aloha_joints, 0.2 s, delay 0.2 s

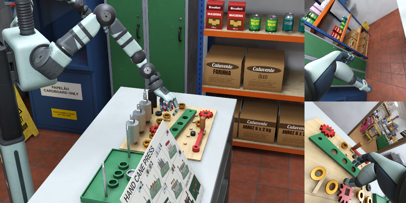R joints 131 5 -16 105 18 -1 46, 506 -421 90, 0 0 -100, 47 -88 0, 49, tips 13 9 105, 20 70 106, 5 70 105, -8 34 55. L joints 151 54 44 119 60 0 -31, 490 276 246, 0 0 -100, -100 0 0, 81, tips 13 10 103, 18 -89 104, 3 -89 105, -11 -90 102. Torso joints 786. Base. Camera -357 -1832 1013, 43 77 -47, 87 -50 -3
[2.636, 0.937, 0.761, 2.072, 1.050, -0.002, -0.535, 1.00, 0.013, 0.010, 0.103, 0.018, -0.089, 0.104, 0.003, -0.089, 0.105, -0.011, -0.090, 0.102, 2.280, 0.083, -0.279, 1.830, 0.318, -0.015, 0.795, 0.61, 0.013, 0.009, 0.105, 0.020, 0.070, 0.106, 0.005, 0.070, 0.105, -0.008, 0.034, 0.055, 0.786, 0.000, 0.000, 0.000]

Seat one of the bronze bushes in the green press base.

[2.637, 0.937, 0.761, 2.073, 1.050, -0.002, -0.535, 1.00, 0.013, 0.010, 0.103, 0.018, -0.089, 0.104, 0.003, -0.089, 0.105, -0.011, -0.090, 0.102, 2.153, -0.014, -0.183, 1.566, 0.316, -0.142, 0.753, 0.61, 0.012, 0.009, 0.105, 0.020, 0.070, 0.106, 0.005, 0.070, 0.105, -0.008, 0.034, 0.055, 0.786, 0.000, 0.000, 0.000]
